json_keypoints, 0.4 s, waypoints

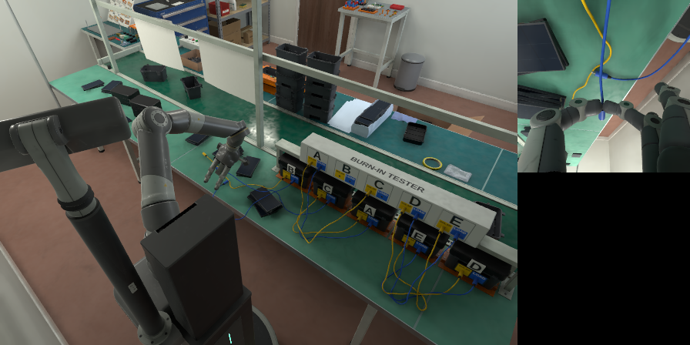R 399 -498 834, 34 13 -93, -26 97 4, 0, tips 0 -15 159, 30 95 176, 0 8 161, -30 94 177. Base. Camera -519 213 1868, 51 -53 -68, -74 -67 -3
{"arm": {"points": [358.0, -513.6, 945.6, 401.6, -508.1, 833.5, 396.4, -488.8, 834.2], "thumb": [0.0, -14.5, 158.7], "index": [30.3, 95.1, 176.2], "middle": [0.0, 8.4, 161.0], "ring": [-30.3, 94.3, 176.6]}, "base": [0.0, 0.0, 0.000]}

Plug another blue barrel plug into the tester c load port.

{"arm": {"points": [284.7, -487.8, 1028.9, 339.7, -502.1, 922.7, 342.7, -482.4, 923.5], "thumb": [0.0, -5.5, 153.8], "index": [30.3, 94.5, 176.6], "middle": [0.0, -4.6, 153.0], "ring": [-30.3, 94.0, 176.7]}}
